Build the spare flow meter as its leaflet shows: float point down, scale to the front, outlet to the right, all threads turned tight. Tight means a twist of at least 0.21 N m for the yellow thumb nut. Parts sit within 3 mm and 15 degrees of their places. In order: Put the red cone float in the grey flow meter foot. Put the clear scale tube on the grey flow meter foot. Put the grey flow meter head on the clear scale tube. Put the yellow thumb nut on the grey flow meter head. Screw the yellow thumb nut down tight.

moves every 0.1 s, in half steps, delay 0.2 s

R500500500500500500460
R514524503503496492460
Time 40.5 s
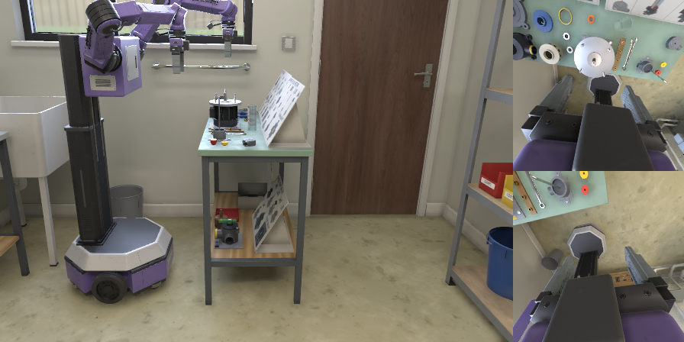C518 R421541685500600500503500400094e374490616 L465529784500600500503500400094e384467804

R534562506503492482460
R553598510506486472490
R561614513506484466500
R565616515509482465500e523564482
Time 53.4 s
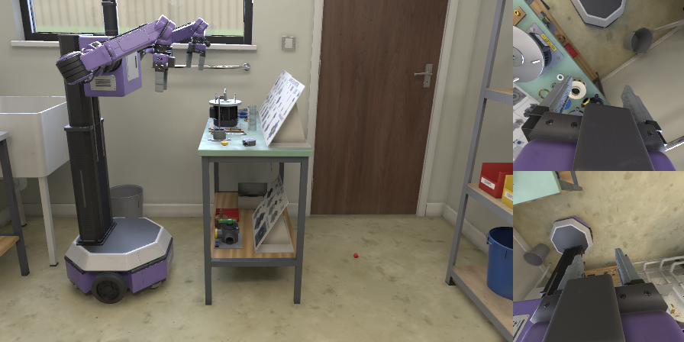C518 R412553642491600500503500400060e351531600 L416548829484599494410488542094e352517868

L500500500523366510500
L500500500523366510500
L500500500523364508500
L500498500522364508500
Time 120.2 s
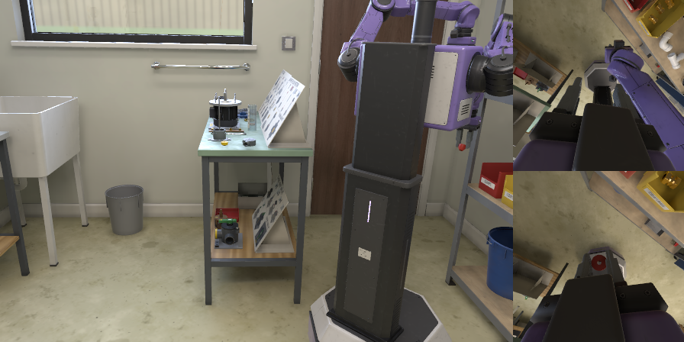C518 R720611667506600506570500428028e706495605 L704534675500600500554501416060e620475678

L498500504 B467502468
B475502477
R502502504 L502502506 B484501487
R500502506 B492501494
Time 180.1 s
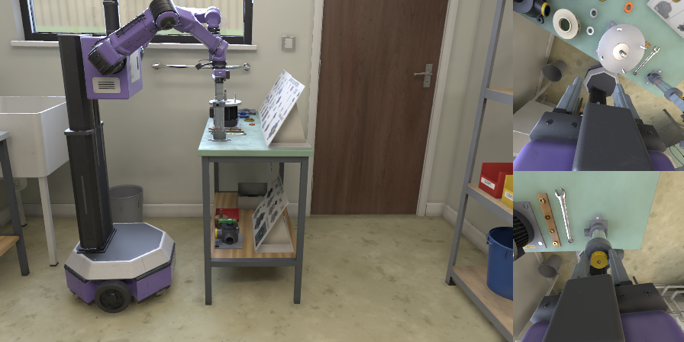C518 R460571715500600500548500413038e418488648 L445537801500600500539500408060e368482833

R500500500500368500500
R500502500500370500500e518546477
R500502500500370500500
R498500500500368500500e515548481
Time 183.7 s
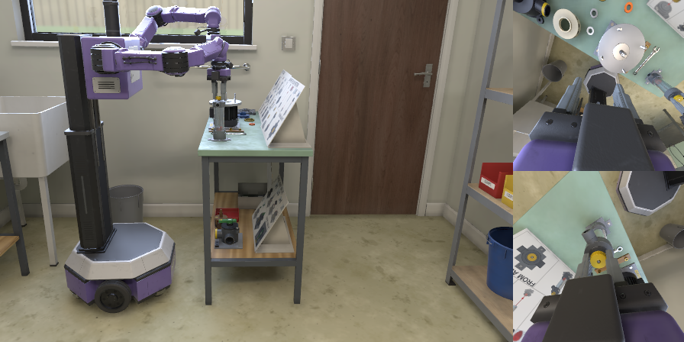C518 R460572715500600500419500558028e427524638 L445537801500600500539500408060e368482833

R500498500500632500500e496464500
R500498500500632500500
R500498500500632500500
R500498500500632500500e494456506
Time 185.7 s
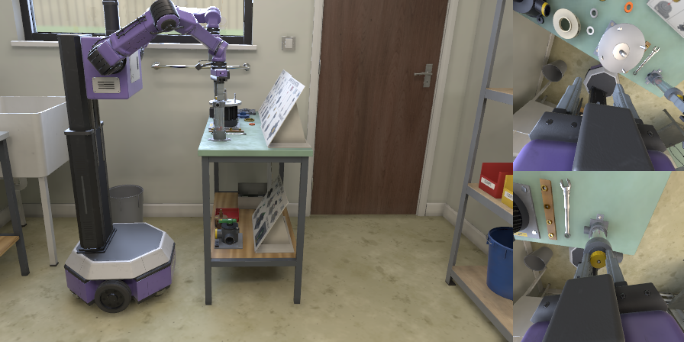C518 R460572715500600500509500400028e417486650 L445537801500600500539500408060e368482833

R502498500500632500500
R502498500500632498500e471466544
R502498500500632498500
R502498500500632498500
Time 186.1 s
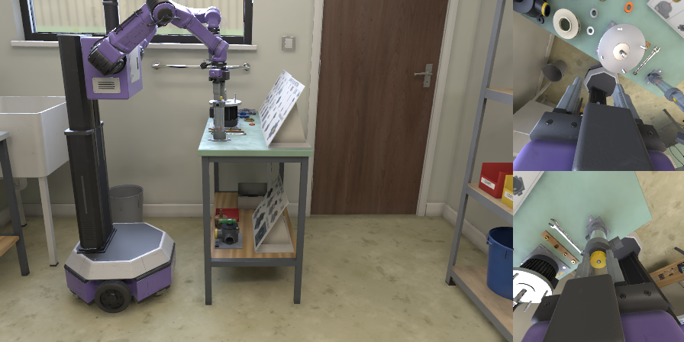C518 R460572715500600500442500418028e412479658 L445537801500600500539500408060e368482833

R502498500500632500500e466472554
R502498500498632500500
R502496500498624500500e470482550
R502496500498586500500
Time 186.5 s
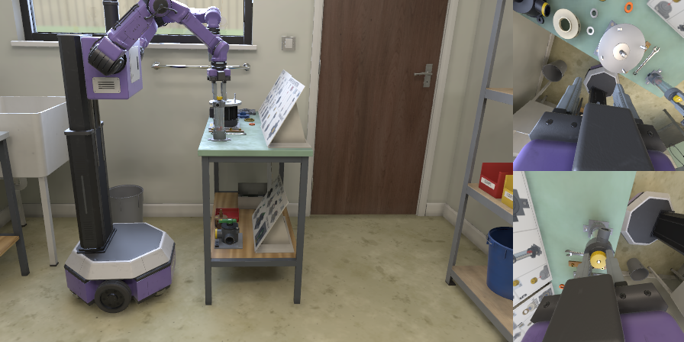C518 R460572715500600501400500495028e406474667 L445537801500600500539500408060e368482833

R500496500498544500500
hold
hold
hold
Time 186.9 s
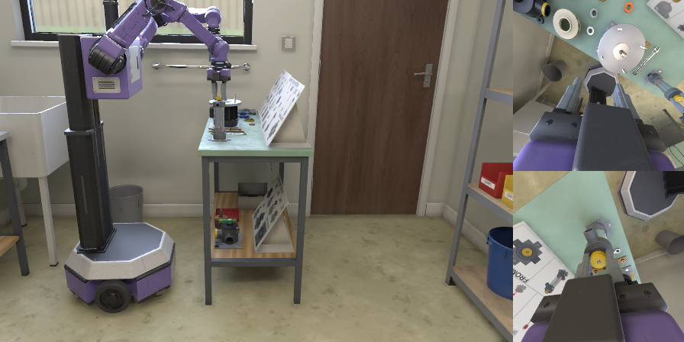C518 R460572715500600500403500524028e403472671 L445537801500600500539500408060e368482833

R500496500500498500510
hold
hold
hold
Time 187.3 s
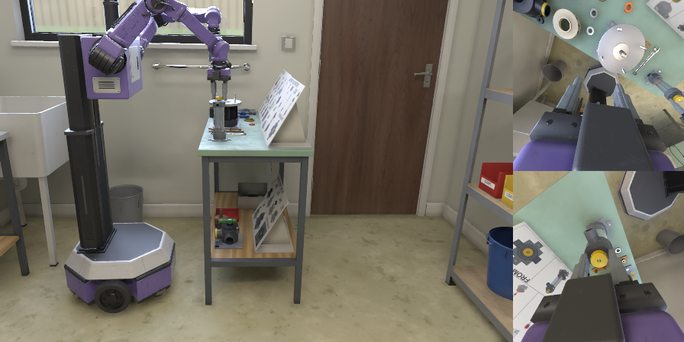C518 R460571715500600500403500523038e403472671 L445537801500600500539500408060e368482833

R500502498498492500500
R500502500498456500500
R500500500500412500500
R498500500500380500500e530518448
R500500498500370500500
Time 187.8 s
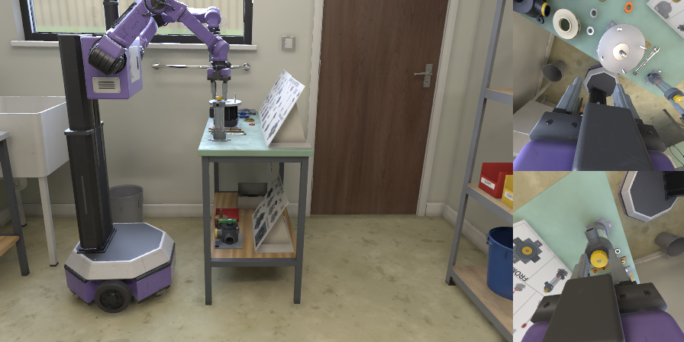C518 R460572715500600500400500510038e405473669 L445537801500600500539500408060e368482833

R500502498500370500500
R500500500500370500500e534530446
R500500500500368500500
R500500500500368500500
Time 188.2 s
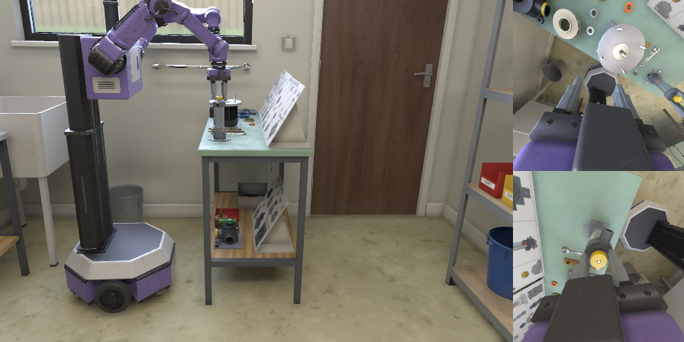C518 R460572715500600500422500437038e410477660 L445537801500600500539500408060e368482833

R500500500500368500500e529540454
R500500500500370500500
R500500500500370500500e527546460
R500500500500370500500
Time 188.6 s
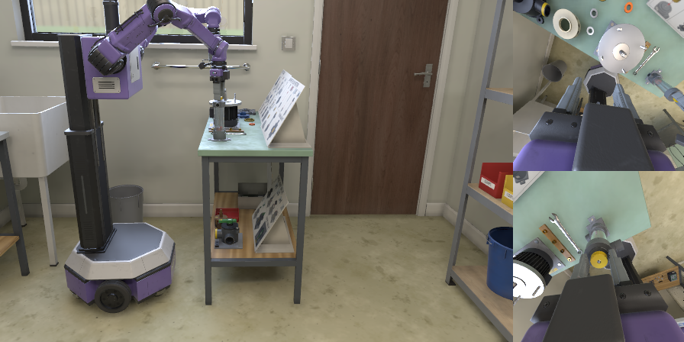C518 R460572715500600500491500400038e416484651 L445537801500600500539500408060e368482833

R500500500500368500500e524546468
R500500500498368500500
R500500500498368500500e522548474
R500500500498370500500
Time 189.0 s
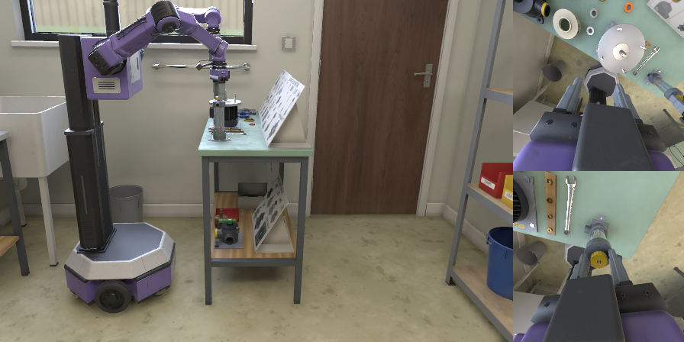C518 R460572715500600500572500431038e420491645 L445537801500600500539500408060e368482833

R500500500500370500500e518550475
R500500500500370500500
R498500500500368500500e515548481
R498500500500368500500
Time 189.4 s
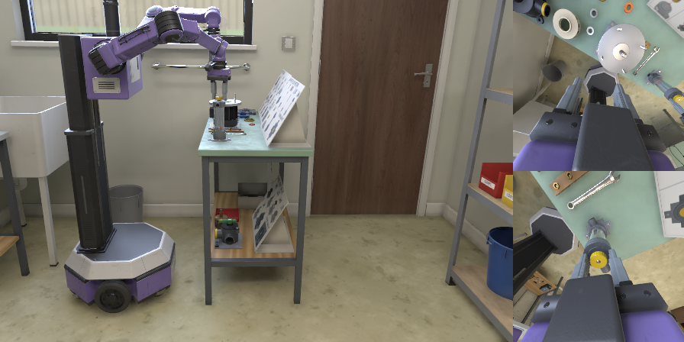C518 R460572715500600500600500503038e423500642 L445537801500600500539500408060e368482833

R500500500500368500500e513546487
R500500500500370500500
R500500500500368500500e511546493
R500500500500368500500
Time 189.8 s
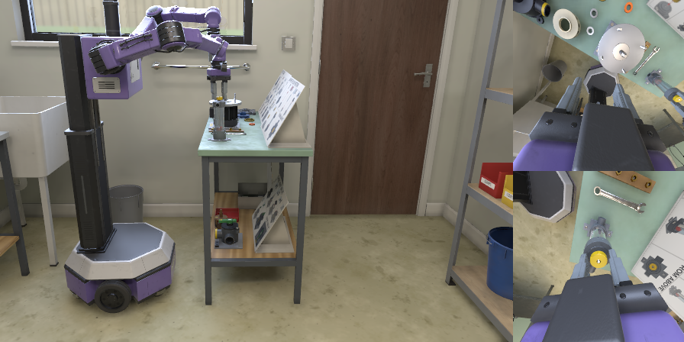C518 R460571715500600500574500567038e425507639 L445537801500600500539500408060e368482833

R500502500500368500500e508548495
R500500500500370500500
R500502500500370500500e506546496
R500500500500368500500
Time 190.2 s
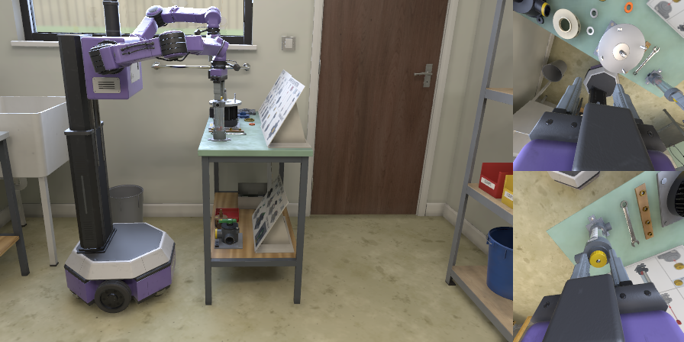C518 R460572715500600500494500600038e426515638 L445537801500600500539500408060e368482833

R498500500500368500500e504546498
R500500500500368498500
R498500500500368500500e504548502
R500500500500368500500
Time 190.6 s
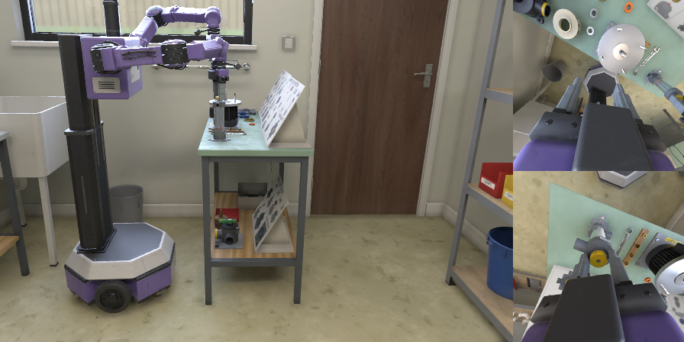C518 R460572715500600500424500565038e427522638 L445537801500600500539500408060e368482833

R500500500500368500500
R500502500500376500500e500538504
R500502500500412500500
R498500500500452500500
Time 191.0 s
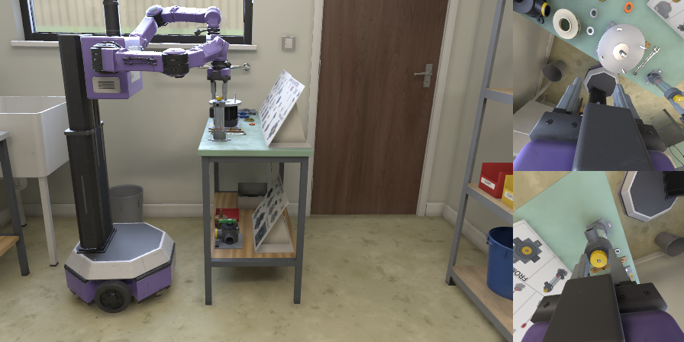C518 R460572715500600500400500501038e427529639 L445537801500600500539500408060e368482833

hold
hold
R500500500
R500500500500502500462
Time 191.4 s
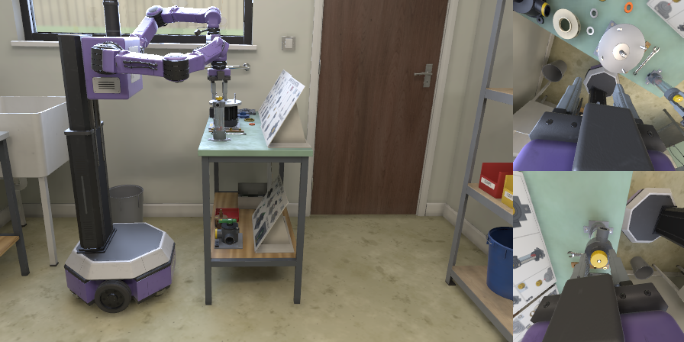C518 R460572715500600500404500471038e427532639 L445537801500600500539500408060e368482833

hold
hold
hold
R500500500500506500500
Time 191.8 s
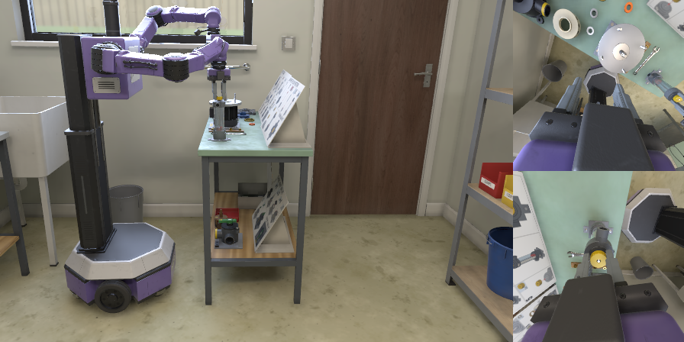C518 R460572715500600500404500471028e427531639 L445537801500600500539500408060e368482833

R500500500500544500500e500490498
R500500500500588500500
R500500500500620500500e500466494
R500500500500630500500
R500500500500632500500
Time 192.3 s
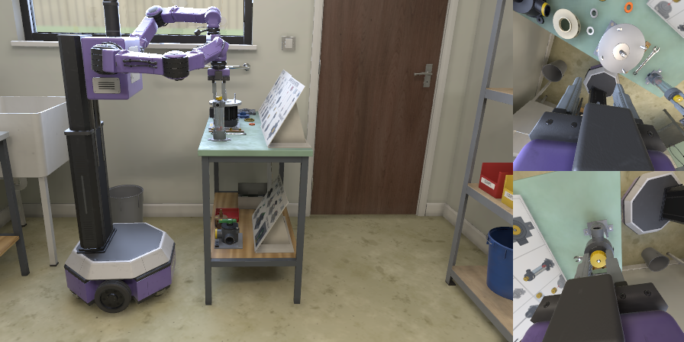C518 R460572715500600500402500522028e427528638 L445537801500600500539500408060e368482833

R500500500500632500500e498454500
R500500500500632500500
R500500500500632500500e496464500
R500500500500632500500
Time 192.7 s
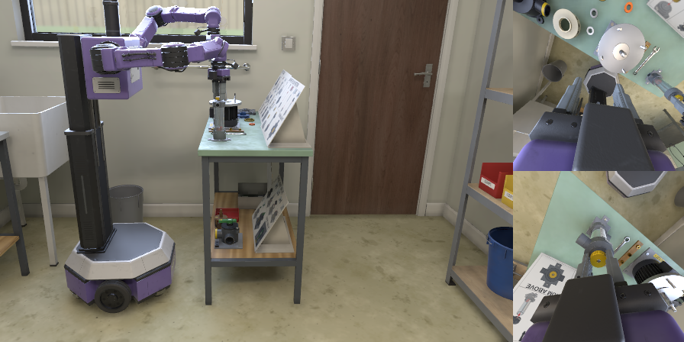C518 R460572715500600500448500585028e427520638 L445537801500600500539500408060e368482833

R500500500500632500500e494462502
R500500500500632500500
R500500500500632500500e494460506
R500500502500632500500
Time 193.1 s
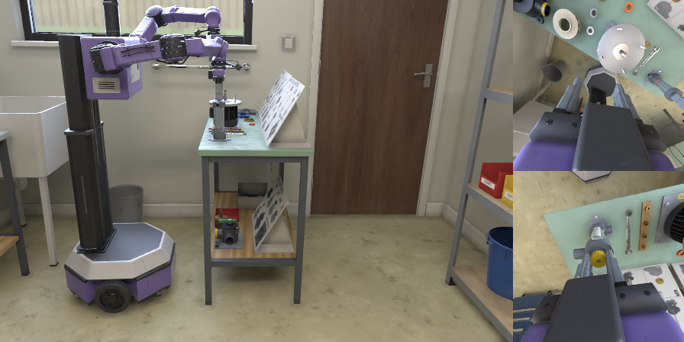C518 R460572715500600500525500597028e426513638 L445537801500600500539500408060e368482833

R500500502500632500500e491458509
R500500502500632500500
R500500502500632500500e489458513
R500500502500632500500
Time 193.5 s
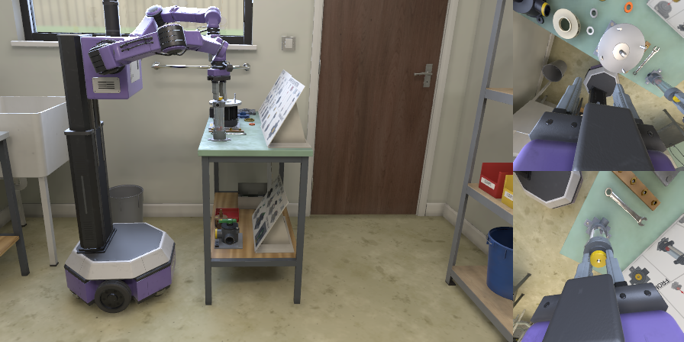C518 R460572715500600500581500558028e425505640 L445537801500600500539500408060e368482833

R500500502500632500500e487458515
R500500502500632500500
R500500502500632500500e485458519
R500500502500632500500
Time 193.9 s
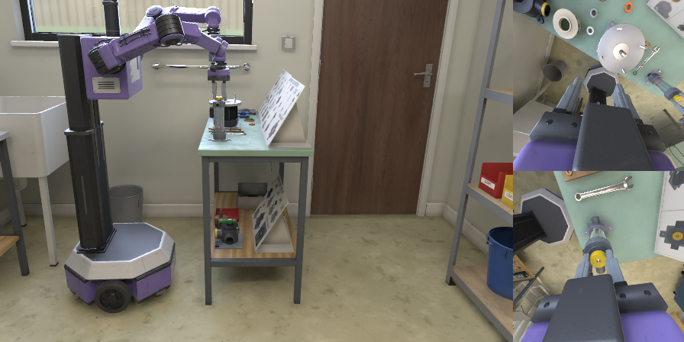C518 R460572715500600500598500482028e422497643 L445537801500600500539500408060e368482833

R502498502500632500500e480458525
R502498502500632500500
R502498502500632500500e478458530
R502498502500632498500
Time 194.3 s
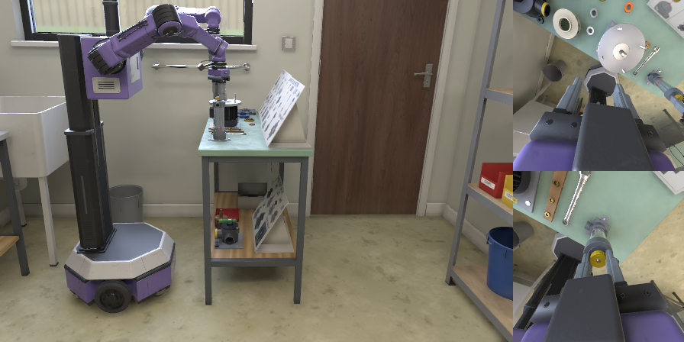C518 R460572715500600500547500412028e419490647 L445537801500600500539500408060e368482833

R502498502500632498500e475458536
R502498500500632500500
R502498500500632500500
R502498500500632500500e470464548
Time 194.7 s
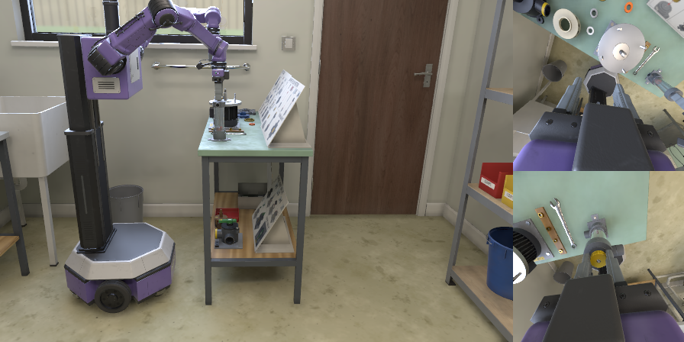C518 R460572715500600500479500402028e415482653 L445537801500600500539500408060e368482833

R502498500498632500500
R502498500498630500500e468472550
R502498500498630500500
R502498500498632500500e468478554
